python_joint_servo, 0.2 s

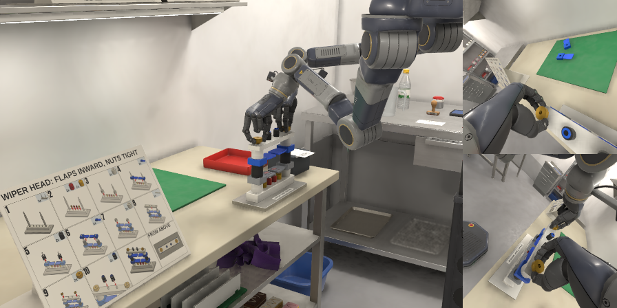R joints 40 76 -91 68 112 -71 -75, 520 -145 1091, 1 0 -100, -9 100 0, 22, tips 16 29 124, 24 66 125, 6 66 125, -10 43 56, -22 42 51. L joints -51 42 25 74 -55 -102 71, 519 37 1091, 1 -1 -100, -54 -84 0, 21, tips 14 -28 124, 24 -64 125, 6 -64 125, -10 -43 56, -22 -42 51. Torso joints 783. Base. Camera -316 1422 1509, 54 -80 -28, -83 -56 0
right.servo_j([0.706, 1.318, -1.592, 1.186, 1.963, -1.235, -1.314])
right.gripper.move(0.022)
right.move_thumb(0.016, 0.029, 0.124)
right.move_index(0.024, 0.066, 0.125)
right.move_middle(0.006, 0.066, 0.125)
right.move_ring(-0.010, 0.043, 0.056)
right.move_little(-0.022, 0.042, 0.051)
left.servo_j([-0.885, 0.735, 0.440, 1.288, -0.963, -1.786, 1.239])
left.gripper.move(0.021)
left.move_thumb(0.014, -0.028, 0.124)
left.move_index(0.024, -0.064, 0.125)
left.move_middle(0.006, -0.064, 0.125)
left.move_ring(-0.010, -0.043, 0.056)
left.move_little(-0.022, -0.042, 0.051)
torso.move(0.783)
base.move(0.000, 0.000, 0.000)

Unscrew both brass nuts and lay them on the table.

right.servo_j([0.617, 1.319, -1.558, 1.057, 1.995, -1.396, -1.527])
right.gripper.move(0.007)
right.move_thumb(0.015, 0.042, 0.120)
right.move_index(0.023, 0.059, 0.123)
right.move_middle(0.006, 0.060, 0.123)
right.move_little(-0.021, 0.041, 0.051)
left.servo_j([-0.874, 0.822, 0.460, 1.149, -1.032, -1.872, 1.440])
left.gripper.move(0.007)
left.move_thumb(0.018, -0.043, 0.120)
left.move_index(0.023, -0.057, 0.124)
left.move_middle(0.005, -0.058, 0.123)
left.move_little(-0.021, -0.041, 0.051)
